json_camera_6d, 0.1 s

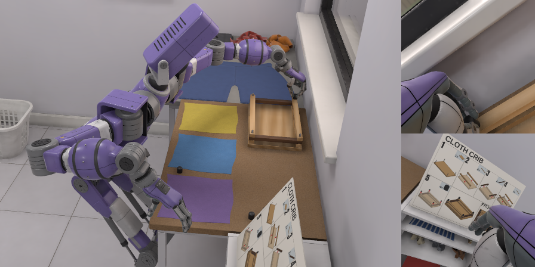R -91 244 1495, -3 85 53, 94 20 -27, 96, tips 15 -12 123, 21 106 124, 4 106 125, -13 107 122. L 440 -181 2414, -1 85 53, -100 -3 3, 8, tips 17 -34 124, 25 -54 124, 5 -59 125, -10 -43 56. Base. Camera 1209, 3 -85 -53
{"right": {"position": [-0.091, 0.244, 1.495], "rotation": [0.333, -0.494, 0.804, 0.943, 0.203, -0.265], "gripper": 0.096, "thumb": [0.015, -0.012, 0.123], "index": [0.021, 0.106, 0.124], "middle": [0.004, 0.106, 0.125], "ring": [-0.013, 0.107, 0.122]}, "left": {"position": [0.440, -0.181, 2.414], "rotation": [-0.042, 0.531, -0.846, -0.999, -0.034, 0.029], "gripper": 0.008, "thumb": [0.017, -0.034, 0.124], "index": [0.025, -0.054, 0.124], "middle": [0.005, -0.059, 0.125], "ring": [-0.010, -0.043, 0.056]}, "base": [0.000, 0.000, 0.000]}

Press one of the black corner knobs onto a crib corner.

{"right": {"position": [-0.088, 0.243, 1.496], "rotation": [0.332, -0.491, 0.805, 0.942, 0.205, -0.264], "gripper": 0.096, "thumb": [0.015, -0.012, 0.123], "index": [0.021, 0.106, 0.124], "middle": [0.004, 0.106, 0.125], "ring": [-0.013, 0.107, 0.122]}, "left": {"position": [0.441, -0.165, 2.426], "rotation": [-0.046, 0.533, -0.845, -0.998, -0.052, 0.021], "gripper": 0.000, "thumb": [0.022, -0.077, 0.099], "index": [0.019, -0.035, 0.114], "middle": [0.004, -0.035, 0.112], "ring": [-0.010, -0.042, 0.056]}, "base": [0.000, 0.000, 0.000]}
